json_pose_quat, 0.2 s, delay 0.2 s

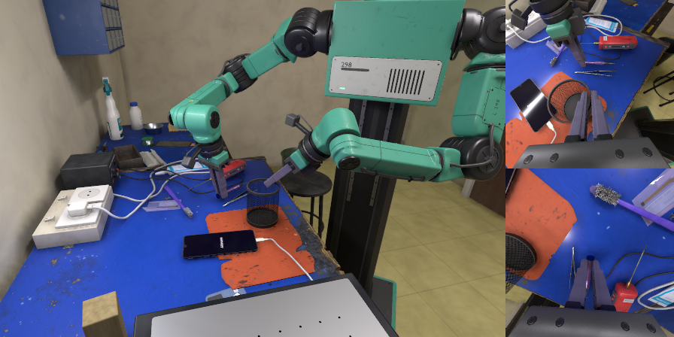R 252 -357 24, -20 6 -98, -27 -96 -1, 9. L 257 -209 96, -11 -67 -73, -99 15 0, 6. Camera 886 23 451, -82 -37 -43, -41 91 1
{"right": {"position": [0.252, -0.357, 0.024], "rotation": [0.018, -0.985, 0.138, 0.104], "gripper": 0.009}, "left": {"position": [0.257, -0.209, 0.096], "rotation": [0.279, 0.606, -0.706, 0.237], "gripper": 0.006}}

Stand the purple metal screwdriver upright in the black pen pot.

{"right": {"position": [0.254, -0.352, 0.062], "rotation": [0.048, -0.994, 0.085, 0.044], "gripper": 0.000}, "left": {"gripper": 0.000}}
